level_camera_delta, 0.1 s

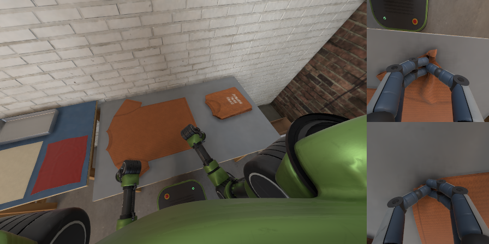R 101 841 334, 0 100 0, -97 0 -26, 0, tips 0 -3 140, 12 5 143, -12 5 143. L -319 842 106, 0 100 0, -96 0 -26, 0, tips 0 5 140, 12 -7 142, -12 -7 143. Base. Head -15 58. Camera 856, 0 85 53, 100 0 0

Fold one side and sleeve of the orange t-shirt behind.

R497502499500500500500t500510495i500491496m500491496 L502503500500500500500t500487494i500509497m500510497 B500500500
